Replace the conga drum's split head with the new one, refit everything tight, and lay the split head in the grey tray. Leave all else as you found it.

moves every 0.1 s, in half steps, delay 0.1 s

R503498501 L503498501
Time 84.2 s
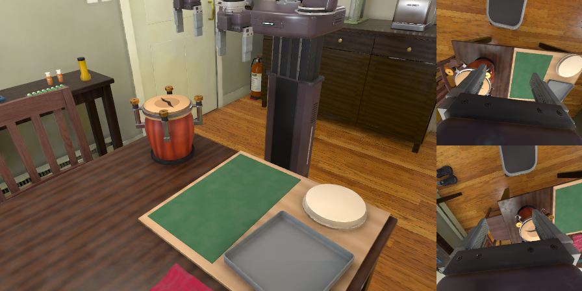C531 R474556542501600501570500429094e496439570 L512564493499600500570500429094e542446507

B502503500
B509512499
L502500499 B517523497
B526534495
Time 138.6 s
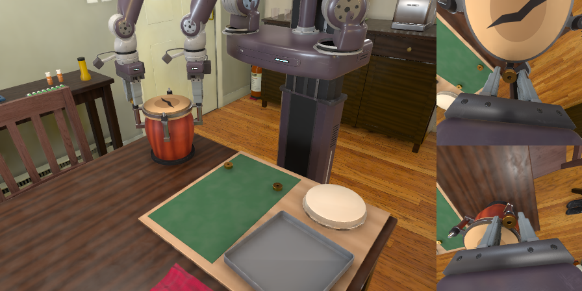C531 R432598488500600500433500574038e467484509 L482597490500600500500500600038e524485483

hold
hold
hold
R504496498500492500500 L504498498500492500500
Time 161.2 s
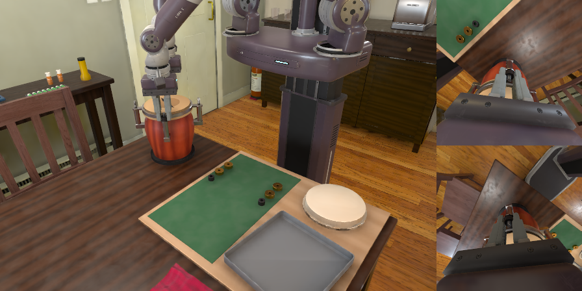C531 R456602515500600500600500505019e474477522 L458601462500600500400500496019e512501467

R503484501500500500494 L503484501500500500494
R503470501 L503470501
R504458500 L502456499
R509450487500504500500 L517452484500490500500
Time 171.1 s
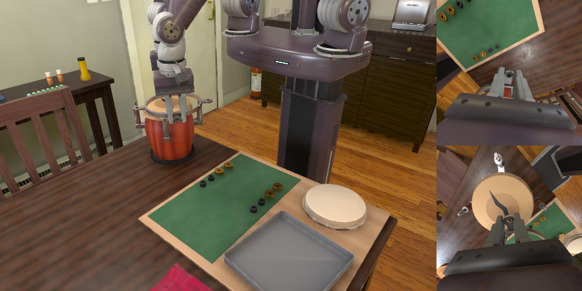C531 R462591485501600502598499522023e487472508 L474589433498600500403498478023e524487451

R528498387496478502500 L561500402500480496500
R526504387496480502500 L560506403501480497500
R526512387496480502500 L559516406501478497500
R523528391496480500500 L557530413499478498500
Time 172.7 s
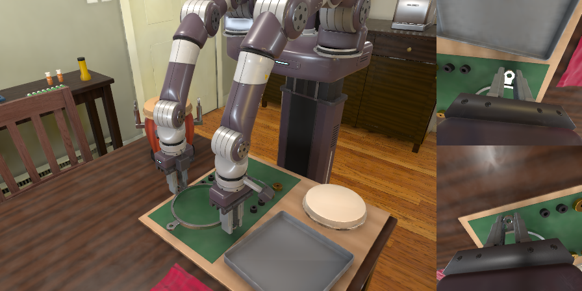C531 R470639426500600502571498570023e490534470 L507638387500600500428500430023e533524416

R500520500 L499522507
R499508498 L498512505
R500502500
hold
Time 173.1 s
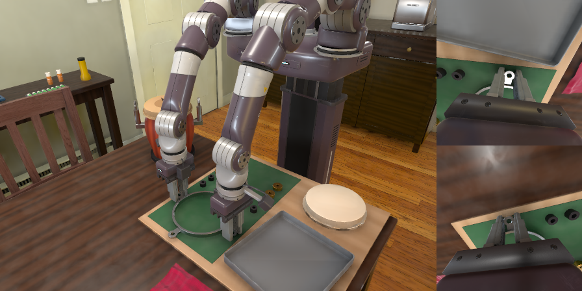C531 R470646426500600501571499571023e490540470 L507645387500600499429499429023e533529416

hold
L501504506
L501502506
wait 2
R500502500497502499540 L499502507502500499540
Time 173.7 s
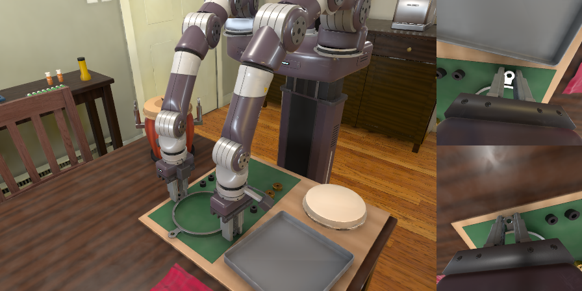C531 R470646426500600501571499571023e490540470 L507645387500600499429499430023e533530416

R500502500497502499540 L499502507502500499540
R498502501498500501540 L496502502501500502540
R501502506500500500534 L501504502500500500529
R501502506
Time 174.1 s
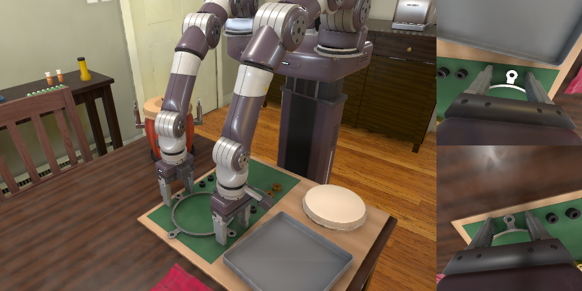C531 R470646424500600500571500571081e490540470 L507645388499600500429499429085e533529416

L502502504
R501500506 L502498504
R501492506 L502492505
R501480506 L502480504
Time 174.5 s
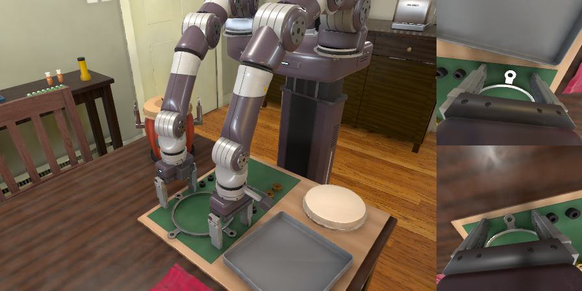C531 R470646425500600501571500571092e490540470 L507645387500600500429500429092e533529416

R499466503 L502468504
R498450505 L501450502
R495428509 L502428504
R492404512 L499404512
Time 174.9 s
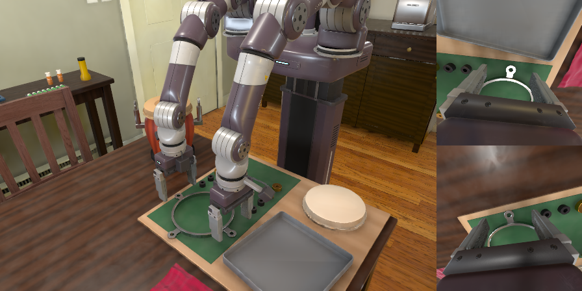C531 R470638425500600500571500571092e490533470 L507637388500600500429499430092e533523417

R491384519500498500500 L494386525502498499500
R487374530 L487382543
R483372540502498499500 L480388562502498499500
R478380554 L472402578502498499500
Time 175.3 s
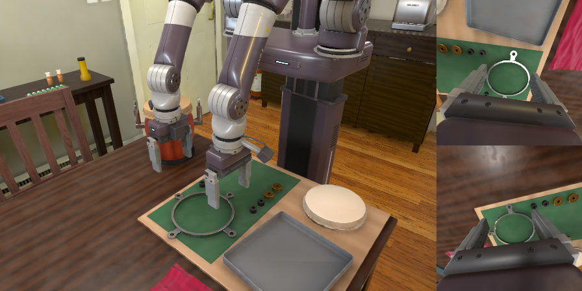C531 R468615429500600499570501571092e489511474 L505614394499600500430499429092e535504422

R473390567502498499500 L467414592502498499500
R468408585 L461428603500498500500
R463426602502498499500 L458442611500498500500
R459452615503498501500 L454454617502498499500
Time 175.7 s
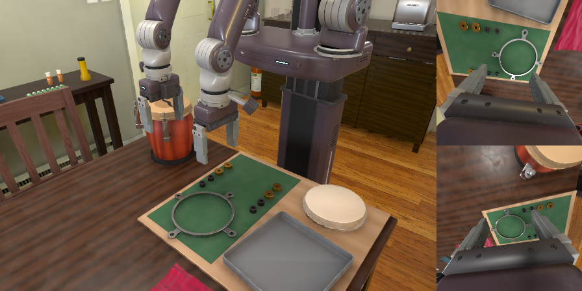C531 R462594444500600499569501572092e488489485 L498598413499600499431499428092e534487436

R456474621503498501500 L453464620
R457490624 L451472621502498499500
R457496624502498499500 L450480623502496499500
R459498624503496501500 L448486624
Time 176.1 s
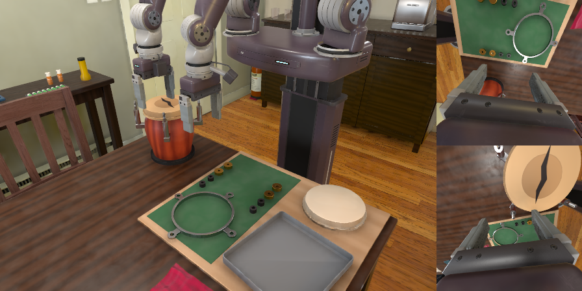C531 R455589465500600499568501573092e484478500 L489591434500600499432499427092e531481451

R459500624 L447490627
R462502620503498501500 L448494624502498499500
R465502612503498501500 L450500619
R472510589 L459506599501498502500
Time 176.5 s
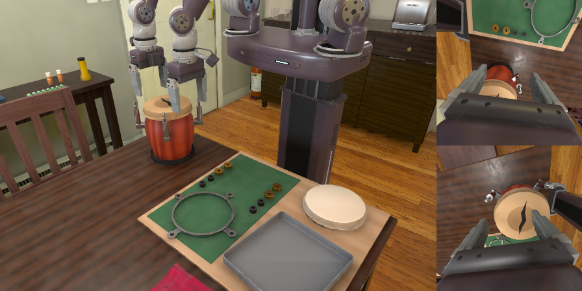C531 R446589492500600499567501575092e479474513 L477589462500600499434500425092e526482465

R486520557503498501500 L472514570
R496520526 L483514540
R501510508 L494508516503500501500
hold
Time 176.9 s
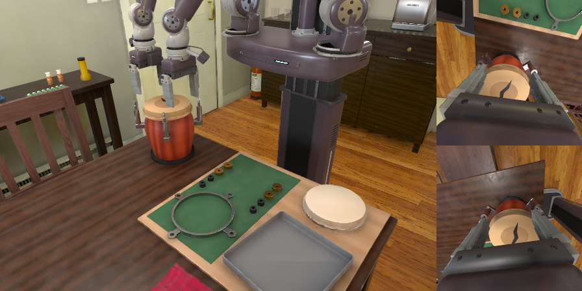C531 R442593502500600500566500575092e475475519 L471592475500600499434499425092e522486474

hold
hold
hold
R501498502
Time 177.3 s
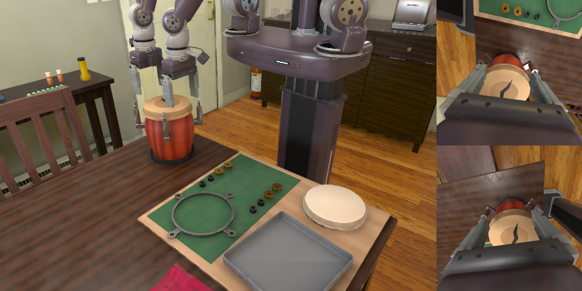C531 R443593503500600500566500575092e475476519 L471592475500600500434500425092e521487474

R502498504 L502500504 B501501501
R501498508 L501498508 B502503502
R500498515500502500500 L499498513 B503505502
R499498522 L497498519500502500500 B504506503
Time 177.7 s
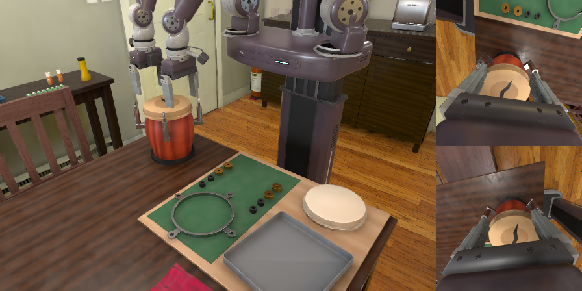C531 R442593503500600500566500576092e475476518 L471592475500600500434500425092e521487474

R499498527 L498498525 B505508504
R497498532500502500500 L496498530500502500500 B506510506
R499498536 L496498535 B507511506
R498498540503504501500 L494498536501504502500 B508512507
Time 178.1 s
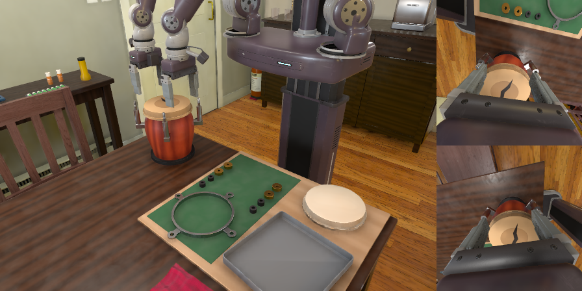C531 R442593503500600500566500575092e475475517 L471592476500600500434500425092e522488472

R497498543 L494498540 B509513507
R495498544500504500500 L495498542500502500500 B509514507
R494498546 L495498542500502500500 B509514507
R494498546500502500500 L493500543500504500500 B508514508
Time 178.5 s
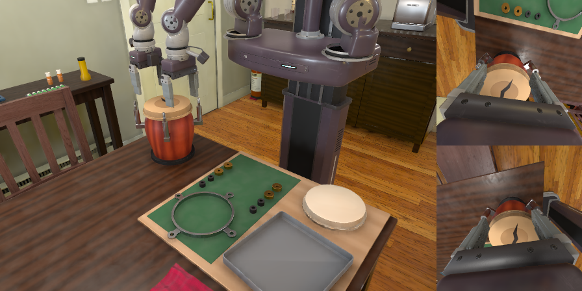C531 R442593503500600500566500575092e475474514 L471592476500600500435500424092e523489470

R496498546503502501500 L493498543 B508513508
R497498543503504501500 L494498540500504500500 B508513507
R498498540 L494498536 B508512506
R499498536500502500500 L495500533503502501500 B507511506
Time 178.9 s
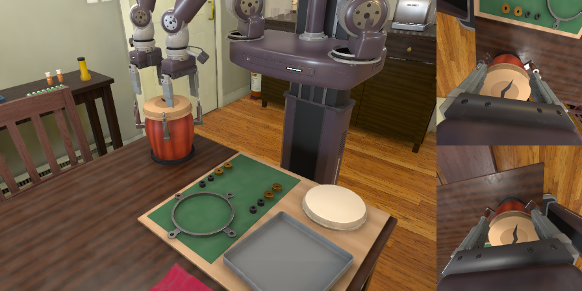C531 R442593503500600500566500575092e475474511 L471592476500600499434500425092e524491467

R499498531500502500500 L498498529503502501500 B507509505
R499498527 L498498525 B506508504
R499498522 L498498521 B504507504
R500498515 L499498513 B503505503
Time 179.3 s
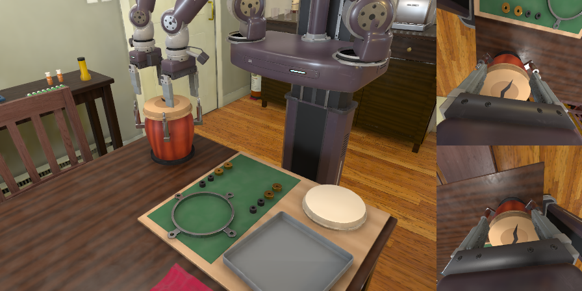C531 R442593503500600500566500575092e475474509 L471592476500600500434500425092e525493465

R502498510 L503498507
hold
R501498502500502500500 L501500502
hold
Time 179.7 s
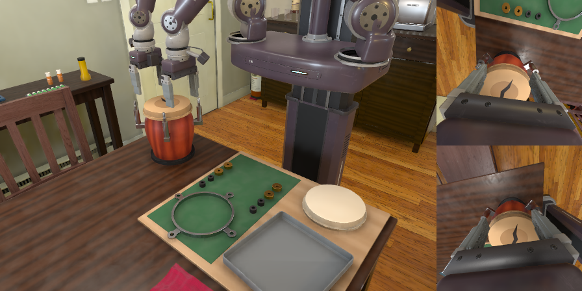C531 R442593503500600500565500576092e475474508 L471592476500600500435500424092e526493464

hold
hold
R505498496 L504498498
R506500495 L504500498
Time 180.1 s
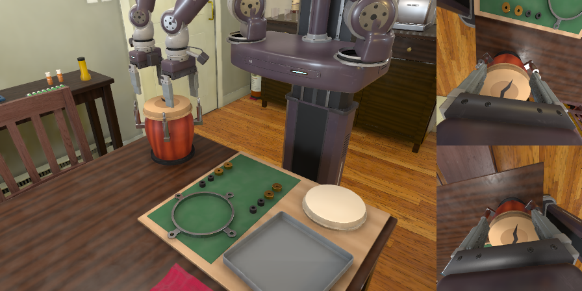C531 R442593503500600500566500575092e475474508 L471592476500600501435500424092e525493464

R506510495 L503512497
R506524495 L505524496
R505538496 L504536498
R502544499 L502542499
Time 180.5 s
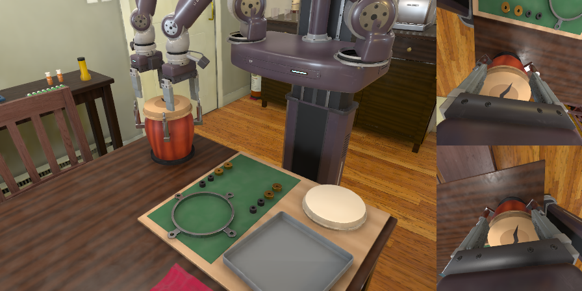C531 R443597502500600500566500575092e474476507 L471595475500600500435500424092e525495464

R502536499 L503538501
R503524501 L503524501
R503510501 L504510500
R504502500
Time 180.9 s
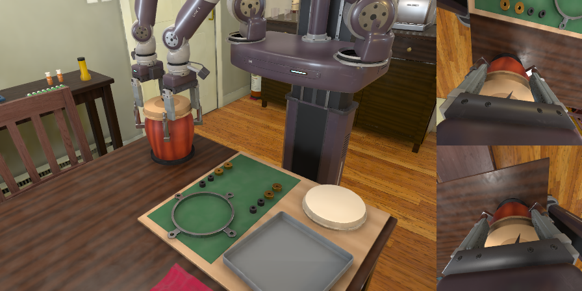C531 R443603502501600500566500575092e470481506 L471602475500600500435500424092e523500465

hold
hold
R502498499500500500486 L502498499500500500486
hold
